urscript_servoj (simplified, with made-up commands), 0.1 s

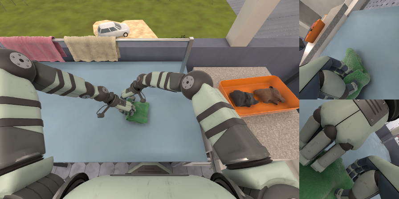R joints 94 -11 37 56 0 -30 -78, 520 126 833, -1 -1 -100, 2 100 -1, 35, tips 13 16 104, 18 63 105, 3 63 105, -11 63 102. L joints 114 23 16 103 -12 -19 -101, 433 125 843, 0 1 -100, 1 100 1, 11, tips 13 -33 101, 18 -56 104, 4 -59 104, -11 -58 102. Torso joints 757. Base. Head 0 57. Camera 125 1 1477, 54 0 -84, 0 -100 0
right: servoj([1.6321, -0.1908, 0.6381, 0.9754, -0.0014, -0.5215, -1.3668])
right: rq_move(145)
right: set_thumb([0.013, 0.016, 0.104])
right: set_index([0.018, 0.063, 0.105])
right: set_middle([0.003, 0.063, 0.105])
right: set_ring([-0.011, 0.063, 0.102])
left: servoj([1.9823, 0.4049, 0.2774, 1.8051, -0.2148, -0.3367, -1.7562])
left: rq_move(219)
left: set_thumb([0.013, -0.033, 0.101])
left: set_index([0.018, -0.056, 0.104])
left: set_middle([0.004, -0.059, 0.104])
left: set_ring([-0.011, -0.058, 0.102])
set_torso([0.757])
set_base([0.000, 0.000, 0.0000])
set_head([-0.0003, 0.9999])

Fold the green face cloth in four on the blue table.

right: servoj([1.6397, -0.1962, 0.6424, 0.9749, 0.0022, -0.5255, -1.3596])
right: rq_move(146)
right: set_index([0.017, 0.064, 0.105])
right: set_ring([-0.011, 0.064, 0.102])
left: servoj([1.9957, 0.4127, 0.2716, 1.8107, -0.2118, -0.3461, -1.7587])
left: rq_move(205)
left: set_thumb([0.013, -0.028, 0.103])
left: set_middle([0.004, -0.058, 0.104])
left: set_ring([-0.011, -0.055, 0.102])
set_base([0.000, 0.000, 0.0001])
